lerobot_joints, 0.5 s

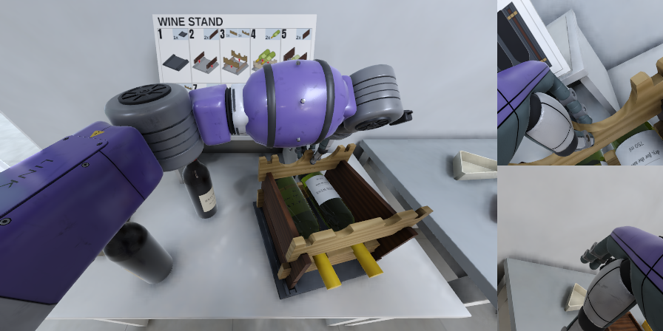R joints 118 102 -55 136 -119 90 -119, 387 -441 395, 32 -22 -92, 76 -52 39, 96, tips 15 -12 123, 21 106 124, 4 106 125, -13 107 122. L joints 118 -9 -86 80 53 -98 95, 515 -168 224, 1 -2 -100, -98 -19 -1, 7, tips 15 -35 125, 22 -56 126, 4 -57 125, -13 -56 122. Torso joints 425. Base. Head 0 43. Camera 171 0 512, 73 0 -68, 0 -100 0
{"right_j1.pos": 118.3, "right_j2.pos": 101.9, "right_j3.pos": -55.4, "right_j4.pos": 136.2, "right_j5.pos": -118.6, "right_j6.pos": 90.1, "right_j7.pos": -118.7, "right_grip.pos": 100, "right_thumb_x.pos": 15.0, "right_thumb_y.pos": -12.0, "right_thumb_z.pos": 123.1, "right_index_x.pos": 21.1, "right_index_y.pos": 105.6, "right_index_z.pos": 124.2, "right_middle_x.pos": 4.0, "right_middle_y.pos": 106.3, "right_middle_z.pos": 125.3, "right_ring_x.pos": -12.5, "right_ring_y.pos": 106.7, "right_ring_z.pos": 121.6, "left_j1.pos": 117.8, "left_j2.pos": -8.6, "left_j3.pos": -85.9, "left_j4.pos": 79.8, "left_j5.pos": 52.9, "left_j6.pos": -98.0, "left_j7.pos": 95.4, "left_grip.pos": 7, "left_thumb_x.pos": 15.4, "left_thumb_y.pos": -34.6, "left_thumb_z.pos": 124.9, "left_index_x.pos": 22.0, "left_index_y.pos": -56.2, "left_index_z.pos": 126.3, "left_middle_x.pos": 4.4, "left_middle_y.pos": -56.8, "left_middle_z.pos": 125.2, "left_ring_x.pos": -12.5, "left_ring_y.pos": -55.9, "left_ring_z.pos": 121.7, "t1.pos": 424.8, "forward.pos": 0.0, "left.pos": 0.0, "turn_left.pos": 0.0, "pan.pos": 0.1, "tilt.pos": 43.1}

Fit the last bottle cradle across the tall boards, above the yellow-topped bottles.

{"right_j1.pos": 117.9, "right_j2.pos": 102.1, "right_j3.pos": -55.9, "right_j4.pos": 136.4, "right_j5.pos": -119.0, "right_j6.pos": 89.6, "right_j7.pos": -118.4, "right_grip.pos": 100, "right_thumb_x.pos": 14.9, "right_thumb_y.pos": -12.0, "right_thumb_z.pos": 123.1, "right_index_x.pos": 21.1, "right_index_y.pos": 105.6, "right_index_z.pos": 124.3, "right_middle_x.pos": 3.9, "right_middle_y.pos": 106.3, "right_middle_z.pos": 125.3, "right_ring_x.pos": -12.6, "right_ring_y.pos": 106.7, "right_ring_z.pos": 121.6, "left_j1.pos": 120.0, "left_j2.pos": -8.5, "left_j3.pos": -88.7, "left_j4.pos": 79.6, "left_j5.pos": 56.1, "left_j6.pos": -95.7, "left_j7.pos": 96.9, "left_grip.pos": 13, "left_thumb_x.pos": 15.5, "left_thumb_y.pos": -31.4, "left_thumb_z.pos": 125.2, "left_index_x.pos": 22.3, "left_index_y.pos": -59.6, "left_index_z.pos": 126.5, "left_middle_x.pos": 4.4, "left_middle_y.pos": -60.0, "left_middle_z.pos": 125.4, "left_ring_x.pos": -12.6, "left_ring_y.pos": -59.2, "left_ring_z.pos": 121.9, "t1.pos": 427.4, "forward.pos": 0.0, "left.pos": 0.2, "turn_left.pos": 0.0, "pan.pos": 0.1, "tilt.pos": 43.0}
